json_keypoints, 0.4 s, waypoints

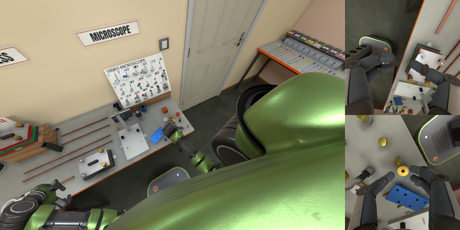R 403 -191 36, 0 0 -100, -87 50 0, 32, tips 0 -25 145, 12 24 146, -12 24 146. L 318 443 188, 0 0 -100, 98 21 0, 30, tips 0 24 130, 12 -23 131, -12 -23 131. Base. Camera 91 -33 879, 46 -26 -85, -49 -87 0
{"right": {"points": [402.8, -191.5, 155.6, 425.4, -204.3, 35.5, 380.3, -178.2, 35.6], "thumb": [0.0, -25.2, 145.3], "index": [11.5, 23.9, 146.1], "middle": [-11.5, 24.1, 146.0]}, "left": {"points": [318.1, 443.4, 308.0, 342.8, 448.3, 188.0, 293.6, 437.7, 187.9], "thumb": [0.0, 24.2, 129.5], "index": [11.5, -23.0, 130.7], "middle": [-11.5, -23.3, 130.7]}, "base": [0.0, 0.0, 0.000]}

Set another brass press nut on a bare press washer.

{"right": {"points": [403.4, -191.2, 138.5, 425.7, -203.8, 18.5, 381.3, -178.1, 18.5], "thumb": [0.0, -24.6, 145.2], "index": [11.5, 23.3, 146.0], "middle": [-11.5, 24.2, 145.9]}, "left": {"points": [318.1, 443.2, 308.0, 342.9, 448.2, 188.1, 293.4, 437.6, 188.0], "thumb": [0.0, 24.5, 129.6], "index": [11.5, -22.9, 130.9], "middle": [-11.5, -23.3, 130.9]}}
